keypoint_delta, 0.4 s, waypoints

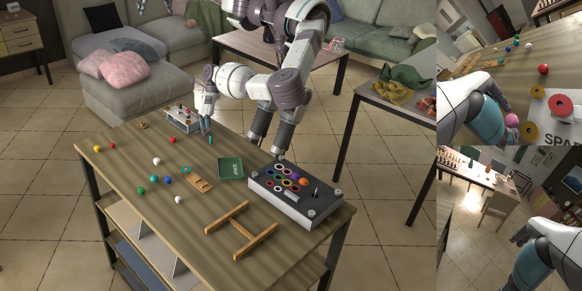R -309 550 1866, 1 100 0, -97 1 -25, 119, tips 21 -14 152, 30 130 154, 6 130 155. L -53 934 1381, 0 100 -1, 13 1 99, 23, tips 21 -28 153, 22 -88 155, 9 -54 93. Base. Camera 1862, 0 60 80, 100 0 0

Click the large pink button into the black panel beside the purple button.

R500500500i500500500 L499500501499499494502500509t500495500i501506500m500499500 B500500500
